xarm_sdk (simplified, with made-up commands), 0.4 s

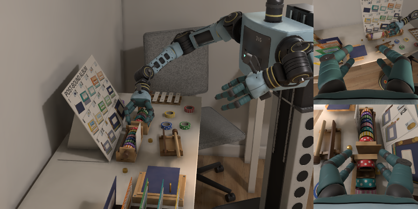R 553 -105 51, 34 73 -60, 91 -42 -1, 59, tips 19 -38 131, 19 38 132, -19 36 131, -19 -36 131. L 400 329 317, 65 -54 -53, -64 -77 0, 56, tips 19 36 131, 19 -36 131, -19 -36 131, -19 36 131. Base. Camera 942 1350 814, -28 -87 -42, -95 31 0
right.set_servo_cartesian([553.4, -105.2, 51.5, -179.5, -53.2, 64.5])
right.set_gripper_position(450)
right.move_thumb(18.6, -37.6, 131.3)
right.move_index(18.6, 37.7, 131.6)
right.move_middle(-18.6, 36.2, 131.3)
right.move_ring(-18.6, -36.2, 131.2)
left.set_servo_cartesian([400.5, 329.4, 317.4, -179.9, -57.9, -39.9])
left.set_gripper_position(429)
left.move_thumb(18.6, 36.4, 131.0)
left.move_index(18.6, -36.1, 130.9)
left.move_middle(-18.6, -36.2, 131.0)
left.move_ring(-18.6, 36.3, 131.0)
base.move(0.0, 0.0, 0.0)

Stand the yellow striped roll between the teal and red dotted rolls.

right.set_servo_cartesian([553.0, -104.8, 60.9, -179.5, -53.2, 64.5])
right.set_gripper_position(402)
right.move_thumb(18.6, -33.6, 130.8)
right.move_index(18.6, 31.7, 131.1)
right.move_middle(-18.6, 31.2, 130.5)
right.move_ring(-18.6, -31.0, 130.5)
left.set_servo_cartesian([400.6, 329.5, 317.4, -179.9, -57.9, -39.9])
left.set_gripper_position(432)
left.move_thumb(18.6, 36.6, 131.0)
left.move_index(18.6, -36.6, 130.2)
left.move_middle(-18.6, -36.3, 131.0)
left.move_ring(-18.6, 36.7, 131.0)
